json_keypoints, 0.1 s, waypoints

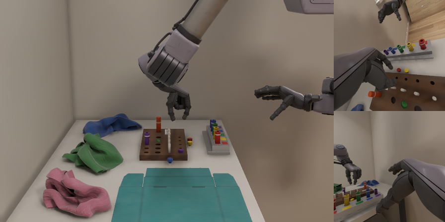R 489 61 132, -6 89 -44, 70 36 62, 96, tips 15 -12 123, 26 105 124, 5 106 125, -16 106 122, -40 102 103. L 422 380 106, 0 0 -100, -58 81 0, 16, tips 15 -25 124, 22 -68 125, 5 -43 74, -11 -40 66, -27 -38 59. Base. Camera -1129 424 533, 97 0 -25, 0 -100 0
{"right": {"points": [496.1, -46.8, 184.8, 448.2, 39.9, 95.6, 529.3, 81.1, 167.5], "thumb": [15.1, -12.1, 123.1], "index": [25.9, 105.5, 124.4], "middle": [5.0, 106.4, 125.3], "ring": [-16.1, 106.2, 121.7], "little": [-39.7, 102.0, 103.2]}, "left": {"points": [421.4, 380.2, 225.8, 411.5, 394.9, 105.8, 432.2, 366.1, 105.8], "thumb": [15.0, -25.0, 124.3], "index": [22.3, -67.8, 125.2], "middle": [5.0, -43.2, 73.8], "ring": [-11.3, -40.4, 66.4], "little": [-27.1, -37.7, 59.1]}, "base": [0.0, 0.0, 0.000]}

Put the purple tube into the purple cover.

{"right": {"points": [494.7, -47.5, 183.6, 447.5, 40.7, 95.5, 529.5, 80.2, 167.4], "thumb": [15.0, -12.0, 123.1], "index": [25.9, 105.4, 124.4], "ring": [-16.1, 106.2, 121.8]}, "left": {"points": [393.5, 447.5, 226.7, 383.9, 462.3, 106.7, 402.4, 431.9, 106.8], "thumb": [15.4, -25.4, 124.3], "index": [22.6, -67.8, 125.1], "middle": [5.0, -43.3, 73.4], "ring": [-11.6, -40.7, 65.8], "little": [-27.4, -38.0, 58.6]}, "base": [-0.1, 0.4, 0.000]}
